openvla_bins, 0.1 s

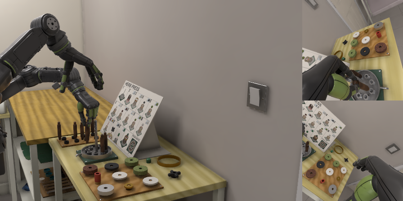R -229 -42 1166, -1 97 24, 85 -12 50, 96, tips 15 -12 123, 21 106 124, 4 106 125, -13 107 122, -28 104 102. L -271 99 1536, 0 97 23, -84 -13 53, 1, tips 15 -33 124, 16 -54 126, 6 -44 64, -10 -42 57, -22 -41 52. Base. Camera 614, 0 -97 -24

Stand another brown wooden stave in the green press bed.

128 128 128 128 128 128 255 128 128 128 128 128 128 128 128 128 128 128 128 128 128 128 138 134 121 128 135 129 0 128 128 128 128 128 128 128 127 128 128 128 128 128 128 128 128 128 128
